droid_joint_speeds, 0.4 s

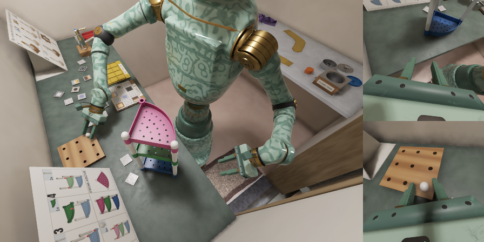R joints 70 35 -104 79 20 -34 -88, 622 -181 36, 74 22 -63, 28 -96 -1, 44. L joints -28 31 40 122 -126 92 -84, 310 392 118, 53 -49 -69, -71 -70 -5, 40. Torso joints 405. Base. Camera 587 415 754, -41 -38 -83, -71 70 3

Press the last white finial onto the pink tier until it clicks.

[0.00, 0.00, 0.00, 0.00, 0.01, 0.00, 0.00, 0.89, 0.00, 0.00, 0.00, 0.00, 0.00, 0.00, 0.00, 0.63, 0.000, 0.000, 0.000, 0.000]
